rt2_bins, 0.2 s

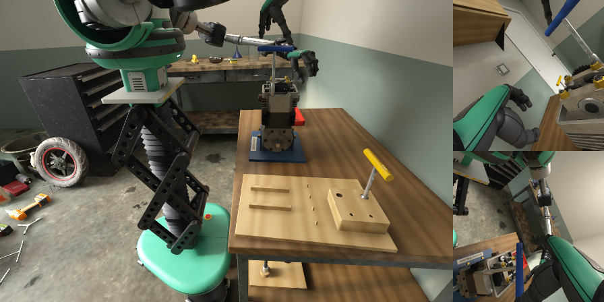R 406 19 1193, 23 23 -94, -50 86 9, 96, tips 16 -22 119, 23 117 119, 4 135 117, -15 130 110, -34 116 93. L 550 154 1044, 30 -51 -81, -37 72 -59, 42, tips 15 -18 124, 21 -75 125, 4 -76 125, -9 -41 57, -21 -41 52. Base. Camera 316 -740 1242, -10 85 -51, 100 8 -6

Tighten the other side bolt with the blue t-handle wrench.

0 127 127 128 127 114 177 0 128 128 128 128 128 128 128 128 128 128 128 128 128 128 128 128 128 128 128 128 128 143 128 128 128 128 128 128 128 128 128 128 128 128 128 128 128 128 128 128
